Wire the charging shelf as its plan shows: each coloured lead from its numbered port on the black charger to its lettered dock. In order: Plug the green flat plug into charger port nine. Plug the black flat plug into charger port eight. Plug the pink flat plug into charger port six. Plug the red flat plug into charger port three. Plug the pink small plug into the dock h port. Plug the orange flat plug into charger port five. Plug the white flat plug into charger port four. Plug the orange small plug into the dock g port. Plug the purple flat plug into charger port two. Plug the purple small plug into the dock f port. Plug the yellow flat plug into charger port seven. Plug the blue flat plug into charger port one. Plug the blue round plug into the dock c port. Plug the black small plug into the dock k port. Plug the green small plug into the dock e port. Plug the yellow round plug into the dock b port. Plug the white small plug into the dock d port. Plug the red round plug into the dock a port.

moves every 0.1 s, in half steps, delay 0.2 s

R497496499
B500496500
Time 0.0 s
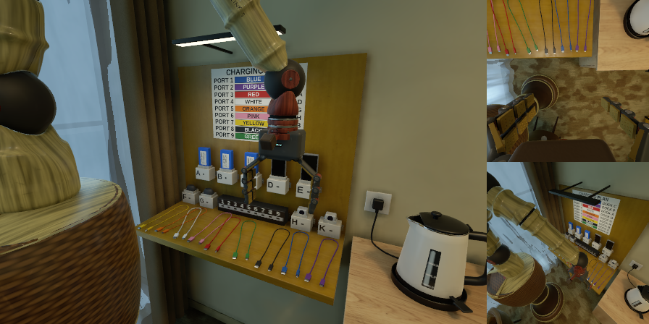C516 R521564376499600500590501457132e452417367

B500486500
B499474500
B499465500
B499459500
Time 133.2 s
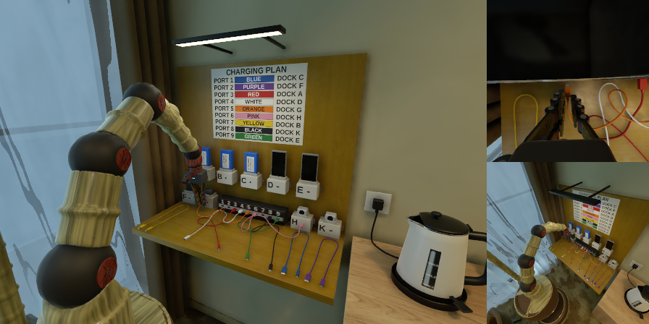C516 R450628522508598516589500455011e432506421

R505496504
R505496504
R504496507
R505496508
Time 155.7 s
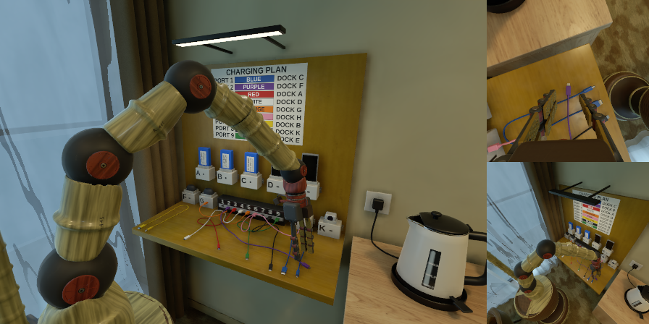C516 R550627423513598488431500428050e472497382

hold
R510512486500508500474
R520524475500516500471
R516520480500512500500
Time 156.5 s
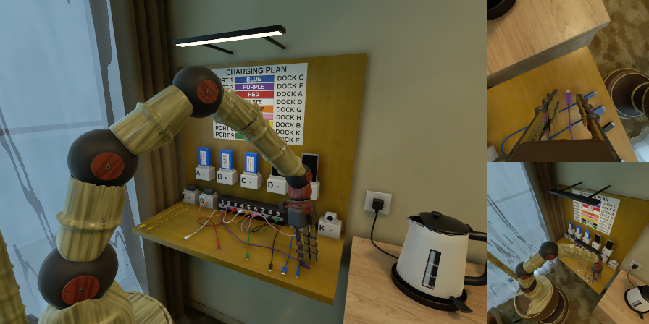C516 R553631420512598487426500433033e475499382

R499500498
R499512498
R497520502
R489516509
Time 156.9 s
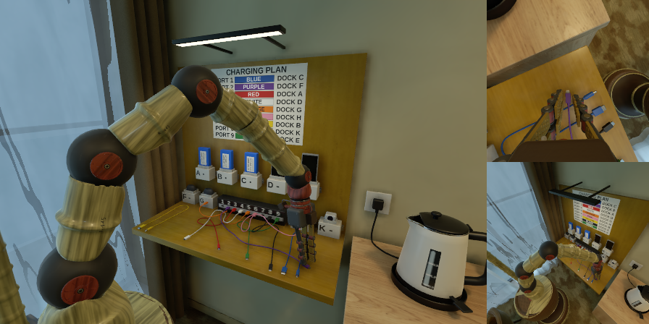C516 R553632419512598487426500433021e475500383

R481506515
R480502513
R486504509
R492504505
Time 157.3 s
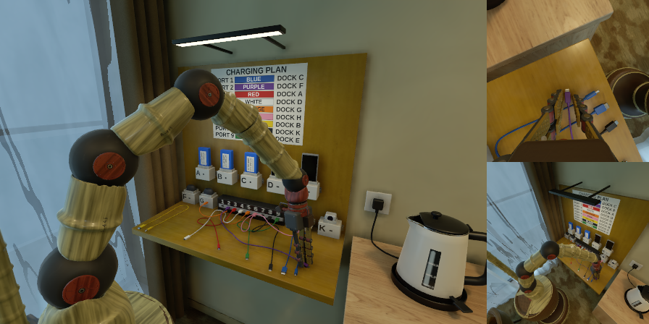C516 R551635422512598486426500433021e475501384

hold
R496504500500500500490
R496504500500500500490
R494504499500500500490
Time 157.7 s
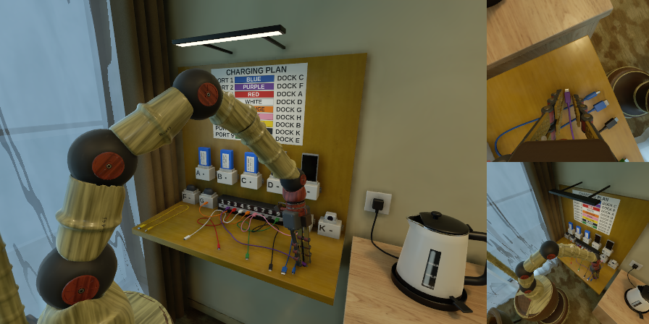C516 R550635423513598487426501433020e475501385

hold
Re514502510
R493504497498500501485
hold
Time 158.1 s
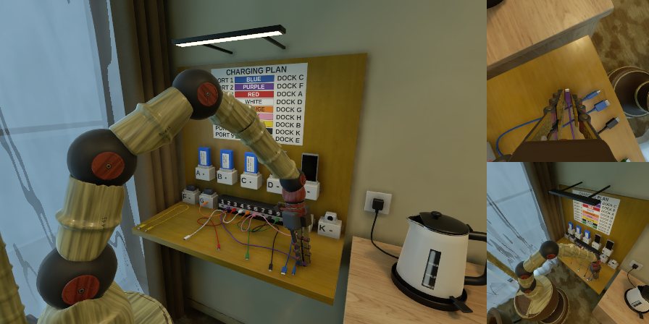C516 R550635423513598487425501433012e475501385

hold
hold
hold
hold
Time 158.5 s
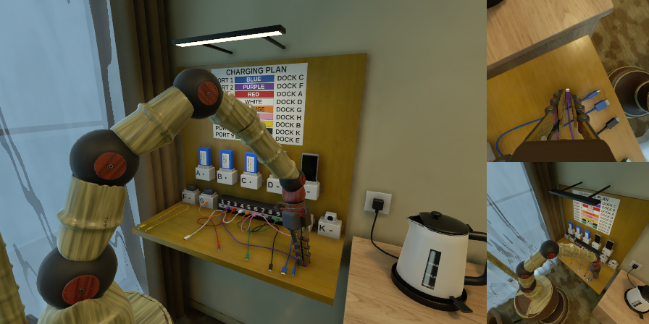C516 R550635423513598487425501434012e475500385

hold
R495500496499500503510
R495498496499500503507
R496496498
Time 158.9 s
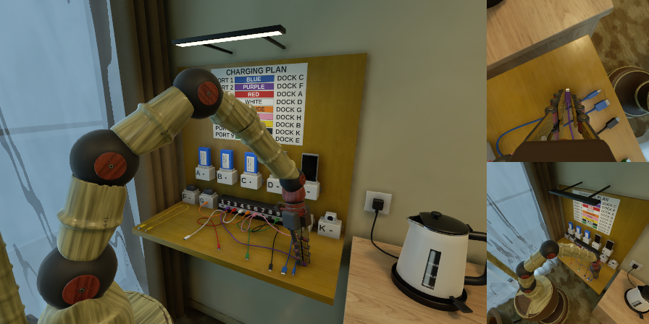C516 R550635423513598487425501434011e475500385

hold
R496496505
R496498512
R496502509
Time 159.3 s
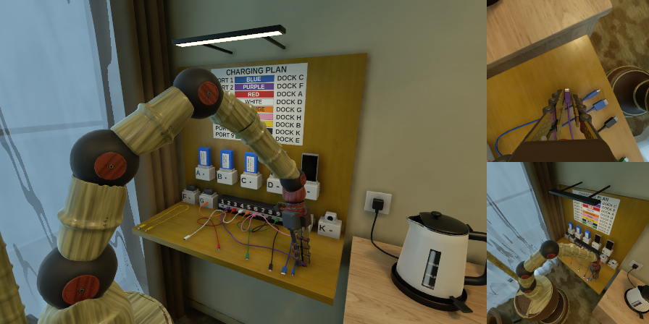C516 R549635423512598487425500434018e475500385

R497504502
R497504499
hold
R497504499498500501491
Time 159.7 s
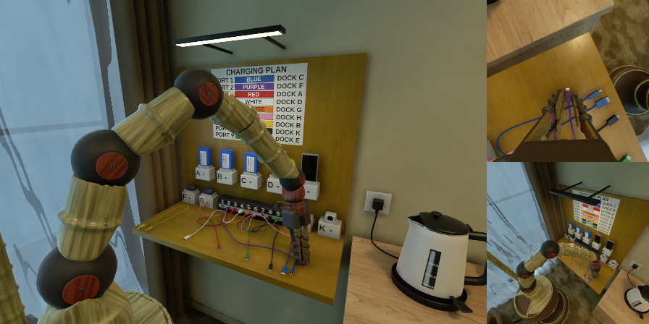C516 R549635424512598487425501434018e475500386

R496504498498500501482
hold
hold
hold
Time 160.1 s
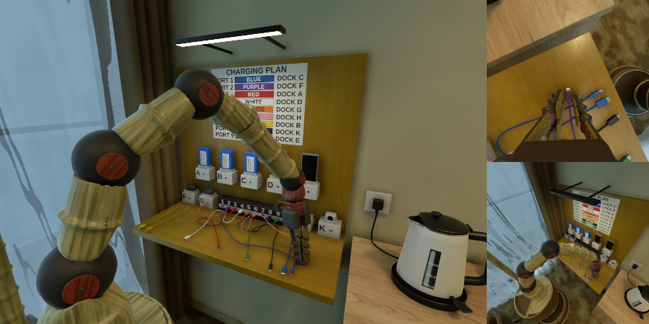C516 R549635425512598487425500434018e475501386

hold
hold
hold
hold
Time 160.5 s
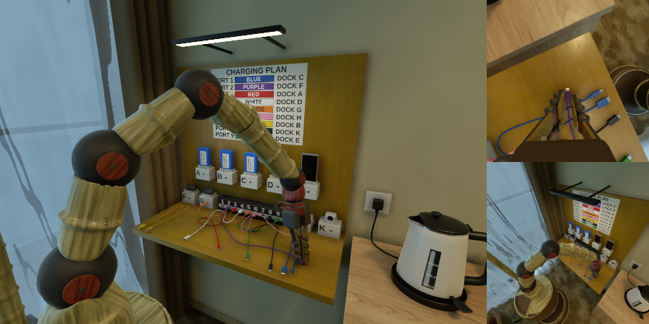C516 R550635425512598487425501434012e475501386

hold
hold
hold
R493474497
R490444499500496500500
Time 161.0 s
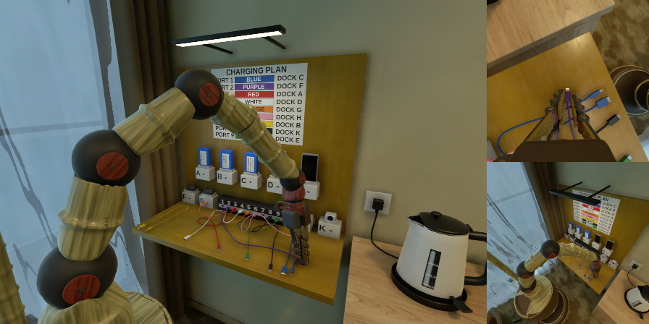C516 R550635425512598487425501434011e475501386

R476426515501488497500
R450436529499480498500
R428460548497470499500
R415480561498464501500
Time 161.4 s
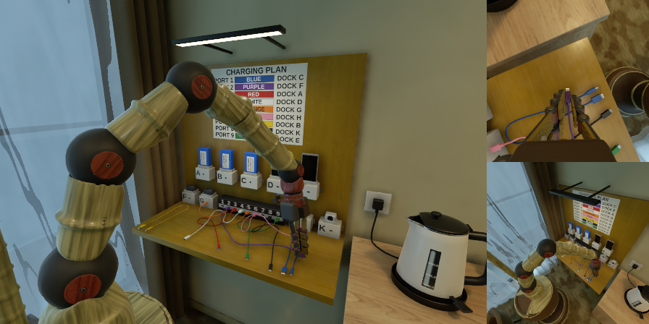C516 R547626426513598488428501431011e470496383

R409490565498460501500
R408490563500460500500
R406490562500460500500
R406490562500460500500
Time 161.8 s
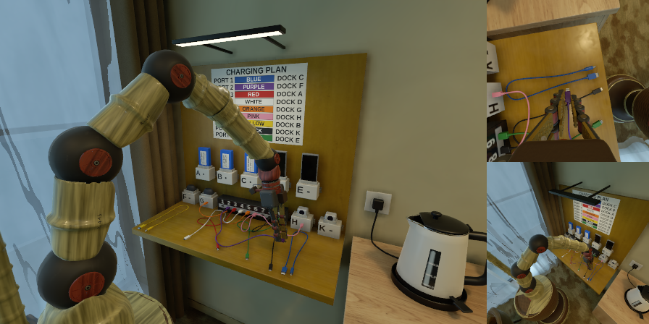C516 R528621440518598490451500413011e456490385

R408492563501460502500
R408492563501460502500
R408492563500458500500
R408492563500458500500
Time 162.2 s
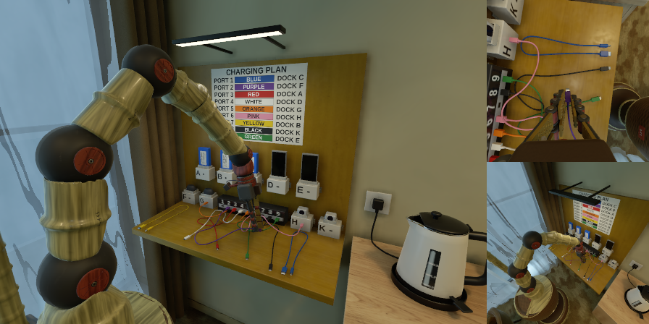C516 R508619454521598495479500402011e446488387

R408492563501460502500
R408490563503460501500
R410490564503458501500
R409492562501458502500
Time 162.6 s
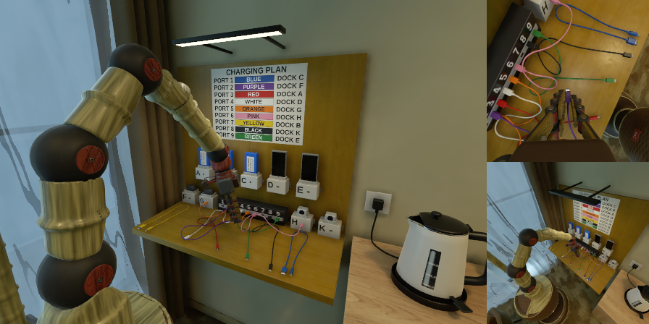C516 R490618466522598501506499400011e440488389

R408492563501460502500
R409492565502460499500
R410490564502460499500
R409490562501458502500
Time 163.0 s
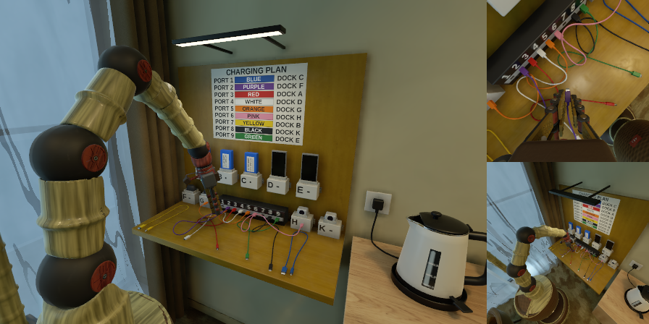C516 R468617482521597508539499408011e432488394

R409492562501458502500
R410490564503460501500
R409492562503460501500
R408490563503458501500
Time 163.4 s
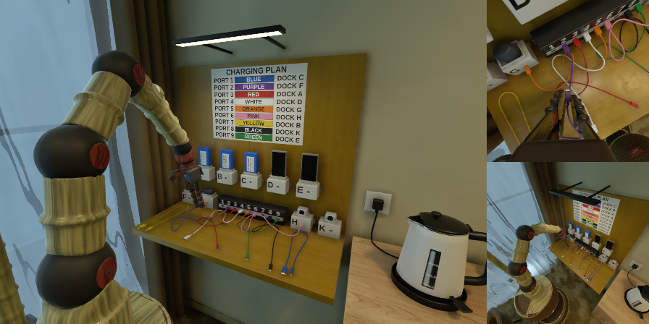C516 R451616494519597514562499422011e427490398

R409490562503458501500
R413490565503460501500
R425494571501464502500
R446502579501468502500
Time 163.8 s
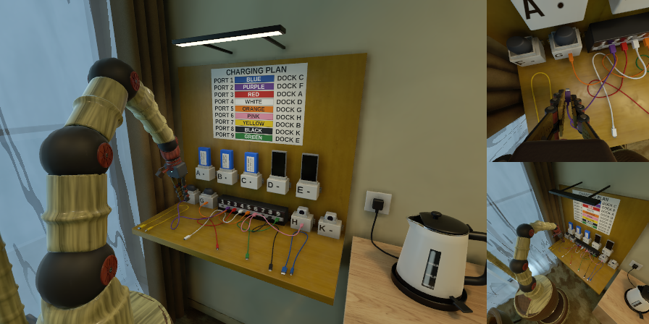C516 R431614508515597519583498444011e421493404

R483512582504480502500
R518524576504492502500
R528538556
R522552535
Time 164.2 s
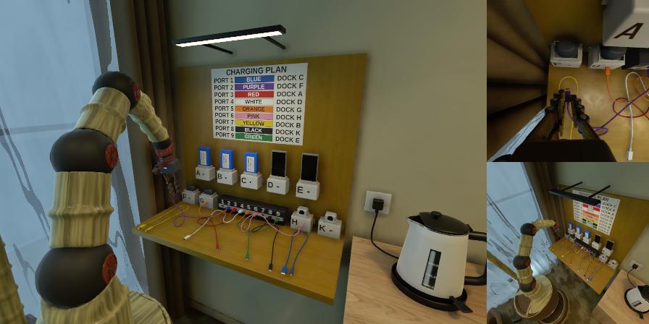C516 R419615525510597522593499464011e417500416

R513550518
R509538506
R504518500
R503504498
